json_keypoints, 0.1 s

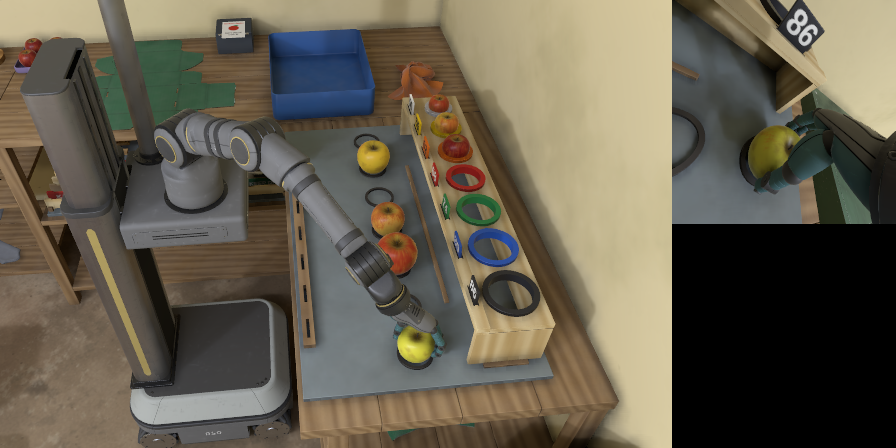R 503 -456 52, 0 0 -100, 87 -50 0, 65, tips 13 -2 105, 18 76 106, 3 76 105. Base. Camera 279 -1105 1028, 7 71 -70, 99 -10 0
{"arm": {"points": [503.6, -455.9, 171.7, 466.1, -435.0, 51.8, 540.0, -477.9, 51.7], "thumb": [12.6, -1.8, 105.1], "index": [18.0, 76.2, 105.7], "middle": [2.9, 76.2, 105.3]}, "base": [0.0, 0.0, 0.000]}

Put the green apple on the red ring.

{"arm": {"points": [503.6, -455.3, 172.3, 472.5, -438.2, 52.3, 533.7, -473.6, 52.2], "thumb": [12.5, 11.9, 106.2], "index": [17.6, 67.1, 105.8], "middle": [3.1, 70.7, 105.1]}, "base": [0.0, -0.2, 0.000]}
